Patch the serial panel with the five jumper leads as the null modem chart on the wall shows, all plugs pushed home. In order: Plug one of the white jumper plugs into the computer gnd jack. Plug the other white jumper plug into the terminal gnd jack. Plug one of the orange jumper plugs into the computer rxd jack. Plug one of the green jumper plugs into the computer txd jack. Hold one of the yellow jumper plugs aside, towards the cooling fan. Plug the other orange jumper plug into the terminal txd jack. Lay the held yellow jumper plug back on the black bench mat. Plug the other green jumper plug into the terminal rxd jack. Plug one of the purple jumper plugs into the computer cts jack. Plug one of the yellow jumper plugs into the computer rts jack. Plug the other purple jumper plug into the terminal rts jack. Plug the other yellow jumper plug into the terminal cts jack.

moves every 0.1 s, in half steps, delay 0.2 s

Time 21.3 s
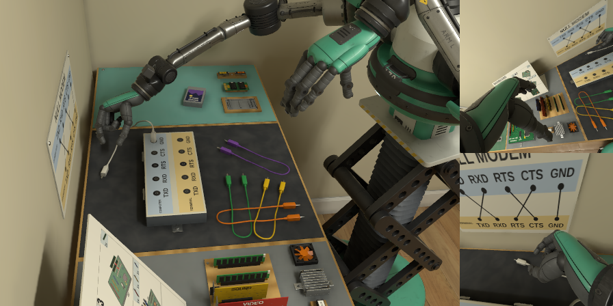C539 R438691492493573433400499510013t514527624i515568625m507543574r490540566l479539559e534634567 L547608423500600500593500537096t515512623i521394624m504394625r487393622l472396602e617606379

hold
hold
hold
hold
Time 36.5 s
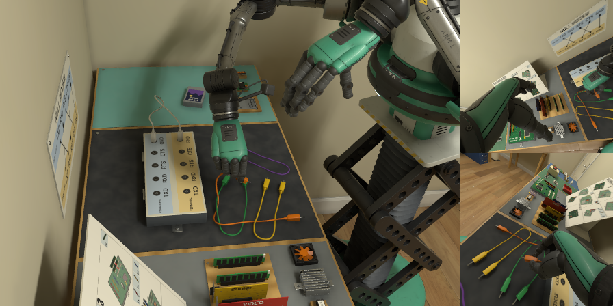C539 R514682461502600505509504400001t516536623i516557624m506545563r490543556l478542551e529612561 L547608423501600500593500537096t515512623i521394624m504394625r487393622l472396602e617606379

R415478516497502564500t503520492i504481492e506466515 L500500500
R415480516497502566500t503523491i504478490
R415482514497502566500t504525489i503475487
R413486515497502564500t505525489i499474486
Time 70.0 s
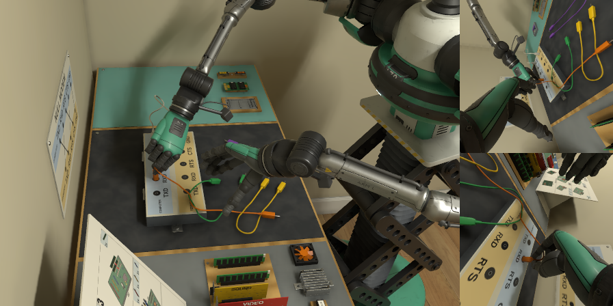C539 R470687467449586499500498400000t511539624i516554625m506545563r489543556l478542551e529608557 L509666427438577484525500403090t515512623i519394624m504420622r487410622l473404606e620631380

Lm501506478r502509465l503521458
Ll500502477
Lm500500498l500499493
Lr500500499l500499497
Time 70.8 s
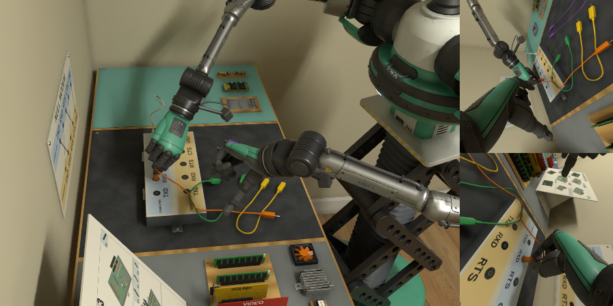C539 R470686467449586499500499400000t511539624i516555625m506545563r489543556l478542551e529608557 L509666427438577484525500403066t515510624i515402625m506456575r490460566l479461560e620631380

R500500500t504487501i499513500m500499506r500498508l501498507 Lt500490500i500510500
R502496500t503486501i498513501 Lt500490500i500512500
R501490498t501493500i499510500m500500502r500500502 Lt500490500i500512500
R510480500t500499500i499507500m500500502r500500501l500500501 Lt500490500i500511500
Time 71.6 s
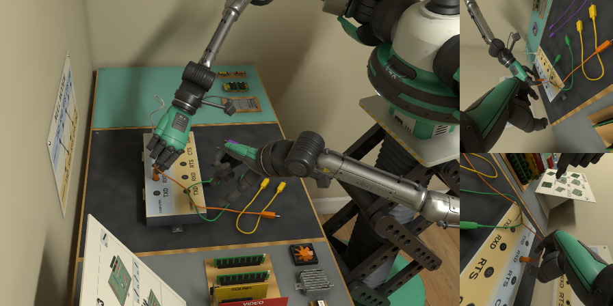C539 R474680468449586499501500400017t516526624i515572625m507544572r490540566l479539559e530604561 L509666427438577484525500403026t515484625i515430626m506457574r490460566l479461560e620631380

R509466599498468517500i500496500e538508614 Lt500495499i500509498m500500499l500500499
R499480609498466517500i501495500e545546621 Lt500499500i500501500m500500499
R494482602498468517500 Lt500497499i500502499m500499500
R496490585499478513500 Lt501483496i502512496m500500498r500500498l500500499
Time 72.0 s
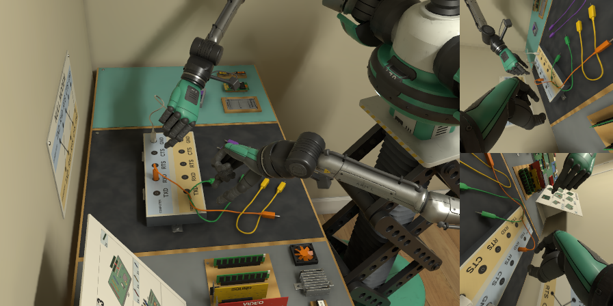C539 R476671484442580487521499402015t516526624i515569626m507543574r490540566l479539559e536604582 L509666427438577484525500403015t515476624i515436625m506457574r490460566l479461559e620630380

R496490561499486506500 Lt500498500i500498500m500500501r500500501l500500501
R498494533500494502500 Lt500497500i500502500m500501500r500500499l501500500
Lt499507502i498491503m500500502r500500501
R499500502
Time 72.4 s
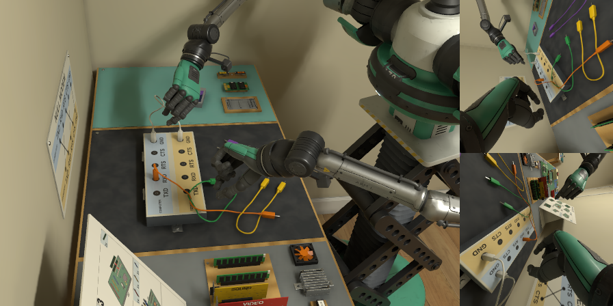C539 R475669498439576479532500405014t516526624i515568626m507543574r490540566l479539559e543611594 L509666427438577484525500403008t515470624i516437624m506457574r490460566l479461559e620631380

Li499496501
hold
hold
L498506517501500496500
L494512536504496491500
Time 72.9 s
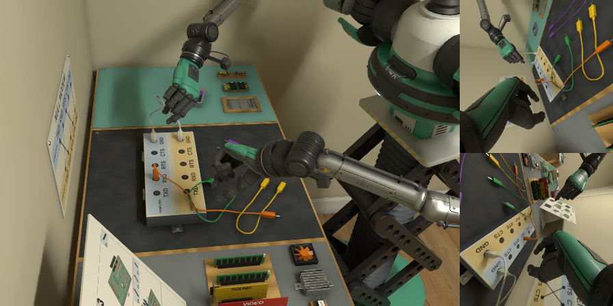C539 R475669498439576480532500405014t516526624i515568626m507543574r490540566l479539559e543611594 L509666427438577484525500403014t515474624i515433626m506456575r490460566l479461559e620631380

L491518558511488479500
L487520567519480467500
L484522572523476458500
L483522574526474453500
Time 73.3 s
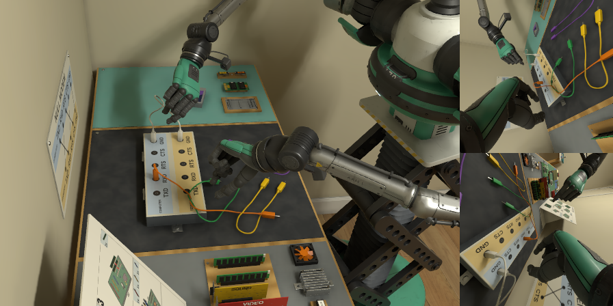C539 R475669498439576480532500405014t516526624i515568626m507543574r490540566l479539559e543611594 L508669435447584486530503405014t515474625i515433626m506456575r490460566l479461559e612632384

L483524576525474451500
L483524574525472449500e431500556
L485528574527472450500e436502559
L486532569526472453500
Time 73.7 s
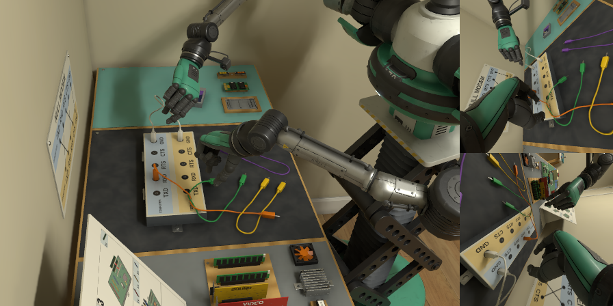C539 R475669498439576480532500405014t516526624i515568626m507543574r490540566l479539559e543611594 L505675451480598495548506413014t515474625i515433626m506456575r490460566l479461559e597633394

L490544562523476458500
L496556552520480462500
L500558535513488476500
L505550519
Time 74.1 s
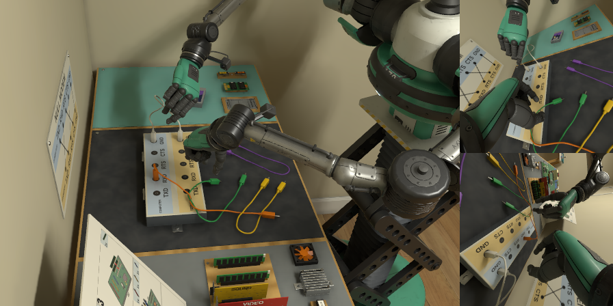C539 R475669498439576480532500405014t516526624i515568626m507543574r490540566l479539559e543611594 L504682465512599512565501424014t515474625i515433626m506456575r490460566l479461559e587636406

L504530507500498500500
hold
L500500500
hold
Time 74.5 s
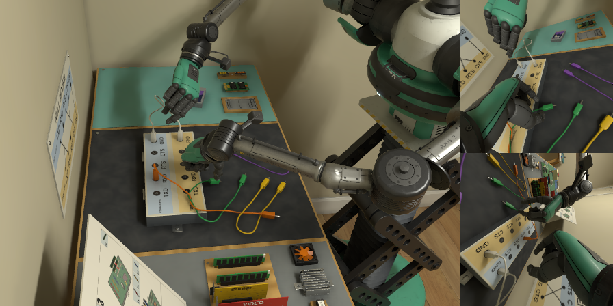C539 R475669498439576480532500405014t516526624i515568626m507543574r490540566l479539559e543611594 L505691469519597516568499427014t515474625i515433626m506456575r490460566l479461559e587640408

L500500502
L501510506500504500500
L503520512502506500500
L505530511502506500500
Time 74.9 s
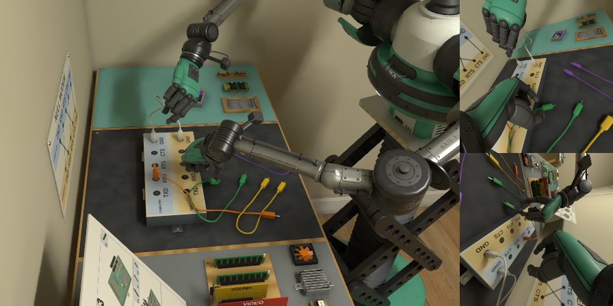C539 R475669498439576480532500405014t516526624i515568626m507543574r490540566l479539559e543611594 L505692469519597516567499426014t515474625i515433626m506456575r490460566l479461559e587640409

L504532507
L503528503
L500522500
hold
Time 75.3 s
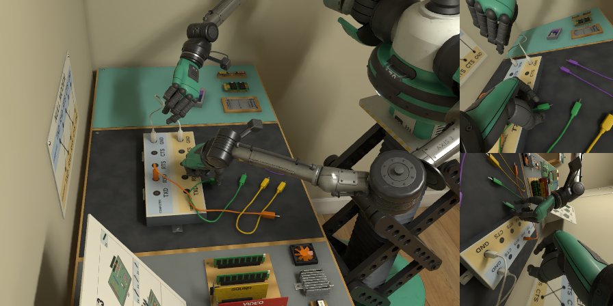C539 R475669498439576480532500405014t516526624i515568626m507543574r490540566l479539559e543611594 L505698471519597516565500424014t515474625i515433626m506456575r490460566l479461559e586643411

L500504500
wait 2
Lt500494500i500506500
hold
Lt500494500i501506500
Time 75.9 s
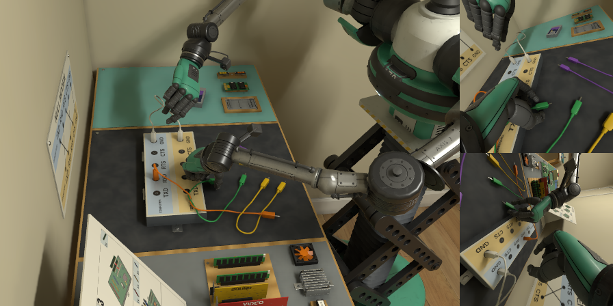C539 R475669498439576480532500405014t516526624i515568626m507543574r490540566l479539559e543611594 L505699471519597516565500424014t515474625i515433626m506456575r490460566l479461559e586643412

Lt500495500i501507500
Lt500495500i501506500
Lt500495500i501507500
Lt501495498i501507498m500500499
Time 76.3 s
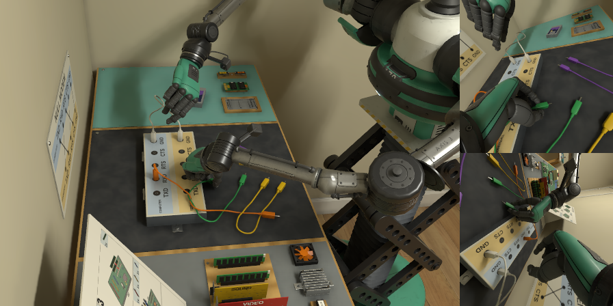C539 R475669498439576480532500405014t516526624i515568626m507543574r490540566l479539559e543611594 L505699471519597516565500424003t515467625i516441626m506456575r490460566l479461559e586643412

Lt502485494i503516493m500500497r500500498l500500498
Lt503475489i505525487r500500497
Lt503472488i505525487m500500497l500500497
L500488500m500500497r500500497
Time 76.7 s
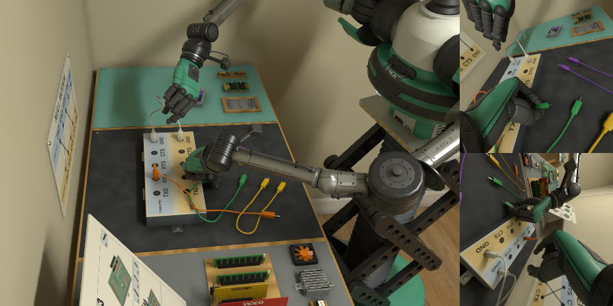C539 R475669498439576480532500405014t516526624i515568626m507543574r490540566l479539559e543611594 L505699471519597516565500424001t515466624i517444626m506456573r490460565l479461558e586643412

L500466500m500500497r500500497l501499498e497482488
L493440496494502510500i505525488m500500497l501499498e495468481
L484424492483506523500m500500497r500500497l501499498e496458474
L470422485474512537500e496454476
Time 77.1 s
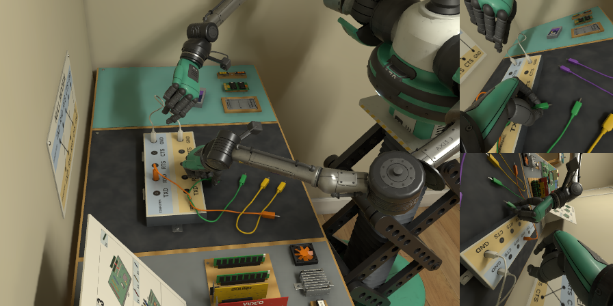C539 R475670498439576480532500405014t516526624i515568626m507543574r490540566l479539559e543611594 L505695471519597516565500424000t514465624i516444625m506456569r490460561l479460556e586640410

L457438475466514547500t505474489m500500497r500499497l500500498
L445452470462514554500
L440464465460514557500m500500497r500499498l500500498
L436470464460516557500
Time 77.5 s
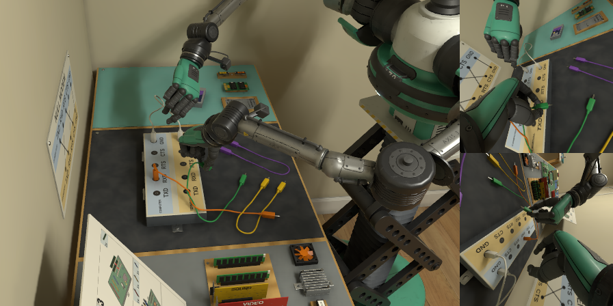C539 R475669498439576480532500405014t516526624i515568626m507543574r490540566l479539559e543611594 L497681466492600496559501419000t514465624i516444625m506456566r490460559l479460553e586632406

L435474462460516557500m500499498r499499498l500499499
L438492463464514554500
L445520466467512549500
L459544475473510535500m500500499r500498499l500499499
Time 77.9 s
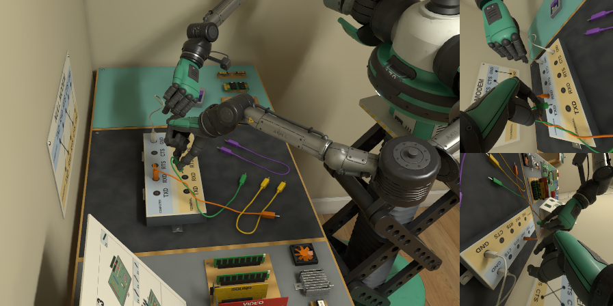C539 R475669498439576480532500405014t516526624i515568626m507543574r490540566l479539559e543611594 L482675458453584472550499413000t515465624i516444625m506455564r490459557l479459552e586630404

L481558488486506518500
L493546496
L500526500
Le500498500
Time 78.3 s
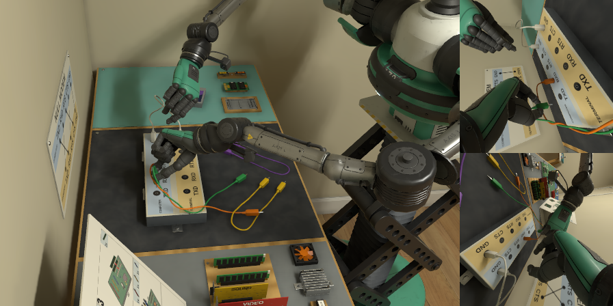C539 R475670498439577480532500405014t516526624i515568626m507543574r490540566l479539559e543611594 L475683453436568464545495411000t515465624i516444625m506455563r490457556l478458551e586636406

hold
hold
hold
L500500502504496501500
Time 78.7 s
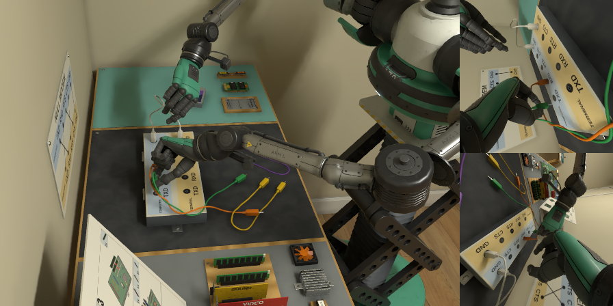C539 R475669498439576480532500405014t516526624i515568626m507543574r490540566l479539559e543611594 L474685453436567464545495411000t515465624i516444625m506455563r490457556l478458551e586635406

L499500506509492502500
L500500508511490502500
L500500508509492502500
L500504508509492502500
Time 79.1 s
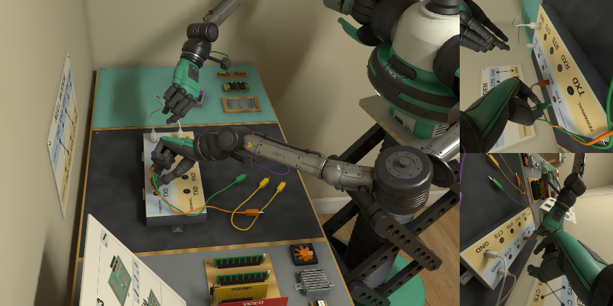C539 R475669498439576480532500405014t516526624i515568626m507543574r490540566l479539559e543611594 L474685454437569464549500413000t515465624i516444625m506455563r490457556l478458551e587637407

L499506506509492502500
L499508504507494502500
L500508502
L500508502
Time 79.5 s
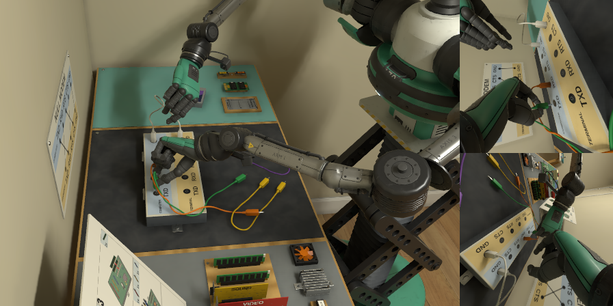C539 R475669498439576480532500405014t516526624i515568626m507543574r490540566l479539559e543611594 L474686455437570465554506416000t515465624i516444625m506455563r490457556l478458551e587641408

L500508500
L502508500
L502508500
hold
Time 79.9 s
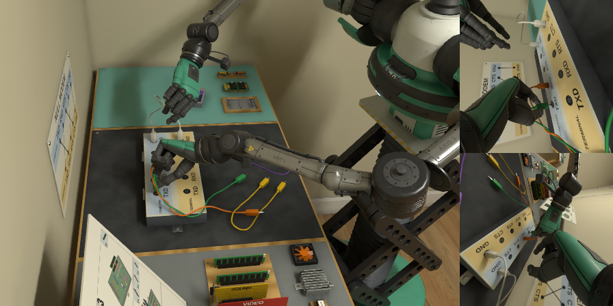C539 R475669498439576480532500405014t516526624i515568626m507543574r490540566l479539559e543611594 L474688455437570465554506416000t515465624i516444625m506455563r490457556l478458551e588642409

hold
hold
L500508498t506463481i508536479
L499514496t506460478i508539475
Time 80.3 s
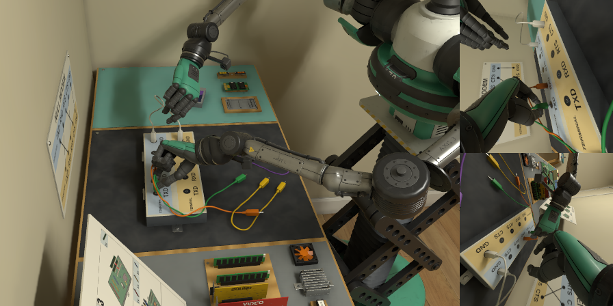C539 R475669498439576480532500405014t516526624i515568626m507543574r490540566l479539559e543611594 L474688455437569465554506416000t514465624i516444625m506455563r490457556l478458551e588642409

L501520494i509539475
R500500500 L500522492
L502528491t508461478i509540474
L502532489t509462479
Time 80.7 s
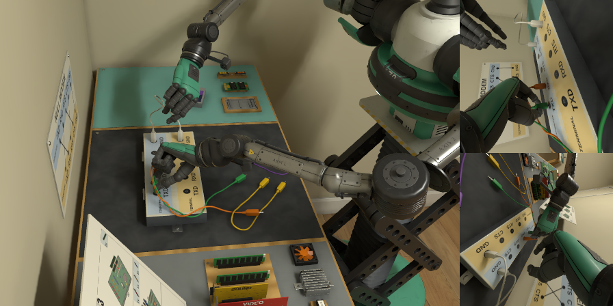C539 R475669498439576480532500405014t516526624i515568626m507543574r490540566l479539559e543611594 L474690455436569466553507416000t513463623i516444625m506455563r490457556l478458551e588643409

L501530487
L501522487
hold
L499522488
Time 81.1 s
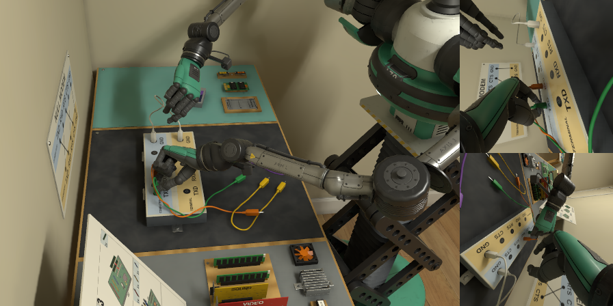C539 R475669498439576480532500405014t516526624i515568626m507543574r490540566l479539559e543611594 L475692455436569466553508415000t511462623i516442626m506455563r490457556l478458550e589644409

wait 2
L498514492t506480492i504523490
L499508494t500501500i500501500
L499502496i500499500
L500500498t500502500i499499500
L500494500t500502500i499499499
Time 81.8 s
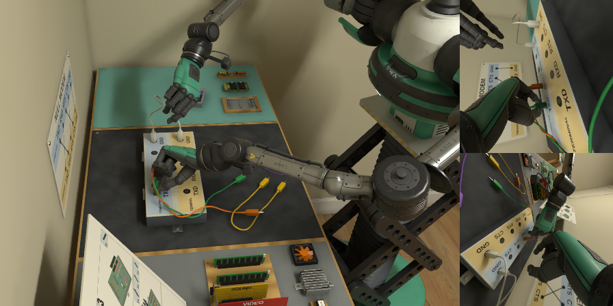C539 R475669498439576480532500405014t516526624i515568626m507543574r490540566l479539559e543611594 L475692455437569465553507416000t511463623i517441626m506455563r490457556l478458551e589644409

L503492503t500503500i499499499
L516480508t502509501i499493499m500501504r500502504l500502503
L532470515501500498500t503508501i499492499l500501503
L554460520512498489500i499494500m500501508r500502507l501502506
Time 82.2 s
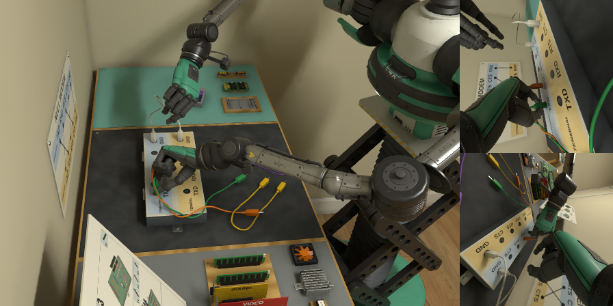C539 R475669498439576480532500405014t516526624i515568626m507543574r490540566l479539559e543611594 L475691455437570465554506416004t511466623i515439626m507455563r490457556l478458551e589644408

L570460518521494476500t502503500i500498500m500500505r500500504l501501503e519480460
L575472513532490463500t501501500m500500504r500500503l500500502e519476460
L571488506540488453500m500500502r500500502l500500502
L566498499547488448500t501501501i500501500m500500502r500500502
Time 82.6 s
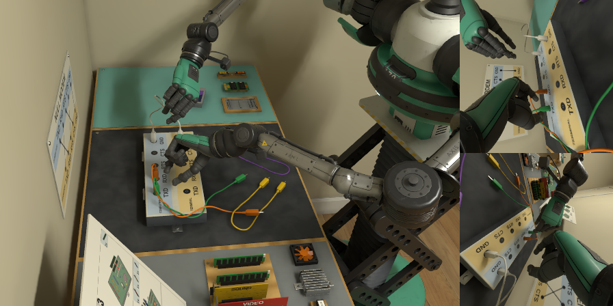C539 R475670498439576480532500405014t516526624i515568626m507543574r490540566l479539559e543611594 L487684459446579471557509418014t514473624i515431625m507456570r490459562l479460556e593641401

L565502497549488447500m500500502r500500502
L565506497547488448500m500500502r500500502l500500502
L567508496547488448500m500500502
L567508496547488446500r500501501
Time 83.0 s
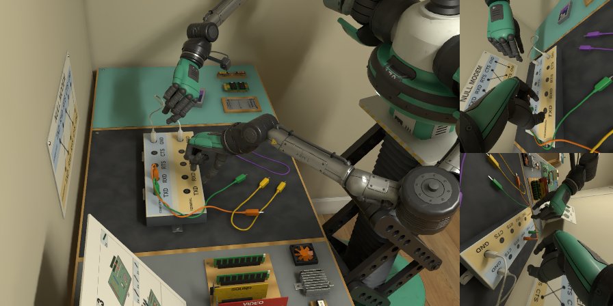C539 R475670498439576480532500405014t516526624i515568626m507543574r490540566l479539559e543611594 L502685460478598496567512427015t515474625i515432625m507457572r490459564l478460558e598640396

L567510494547488446500r500501501l501501501
L565512497547488448500
L566518499547486448500
L566528509544488450500e534528496
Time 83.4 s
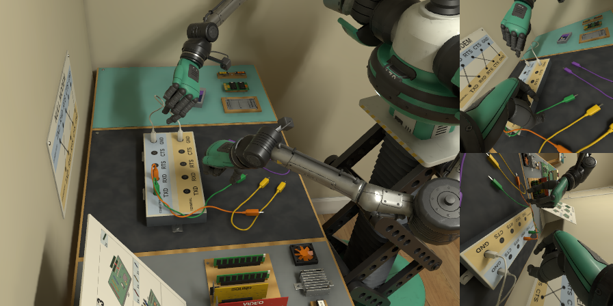C539 R475669498439576480532500405014t516526624i515568626m507543574r490540566l479539559e543611594 L517686461513595528577508436015t515474625i515432625m507457574r490460566l479461560e604644394

L562538518537490458500
L548544528525494474500
L532542529511498487500
L515526521
